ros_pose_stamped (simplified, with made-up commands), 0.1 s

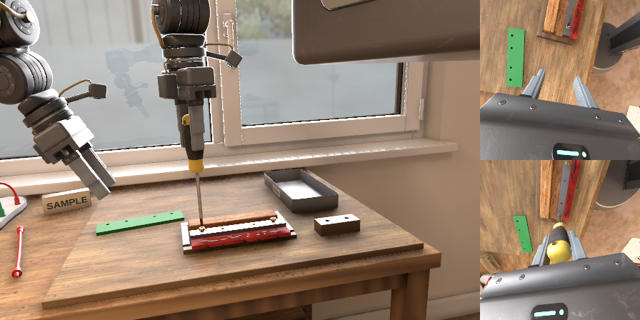R 499 80 947, 0 0 -100, -100 -1 0, 33. L 560 221 885, -18 -45 -88, -93 36 0, 56. Camera -40 326 1048, 82 -52 -23, -54 -84 -5
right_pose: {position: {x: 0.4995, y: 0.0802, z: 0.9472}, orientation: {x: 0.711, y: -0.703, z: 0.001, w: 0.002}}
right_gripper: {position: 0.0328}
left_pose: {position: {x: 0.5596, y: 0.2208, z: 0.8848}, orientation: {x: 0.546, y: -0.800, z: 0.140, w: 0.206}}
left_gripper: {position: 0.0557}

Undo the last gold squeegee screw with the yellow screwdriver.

right_pose: {position: {x: 0.5010, y: 0.0797, z: 0.9470}, orientation: {x: 0.580, y: -0.815, z: 0.000, w: 0.002}}
right_gripper: {position: 0.0011}
left_pose: {position: {x: 0.5595, y: 0.2205, z: 0.8847}, orientation: {x: 0.546, y: -0.800, z: 0.139, w: 0.206}}
